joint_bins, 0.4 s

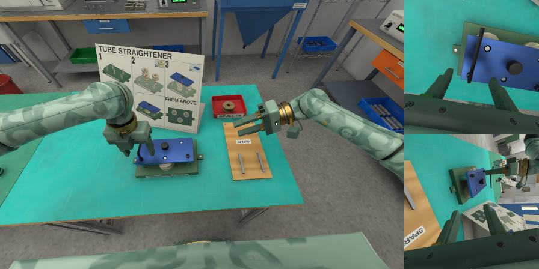R joints 45 53 -51 98 142 -68 33, 449 -148 142, -1 90 -43, 0 43 90, 45. L joints 73 44 -80 114 113 -113 103, 407 178 103, -7 0 -100, -4 -100 1, 70. Torso joints 347. Base. Head -4 54. Camera 135 -5 554, 59 -4 -81, -7 -100 0

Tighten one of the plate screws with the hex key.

127 129 128 129 127 130 128 105 125 128 131 129 130 122 131 161 128 128 128 128 128 128
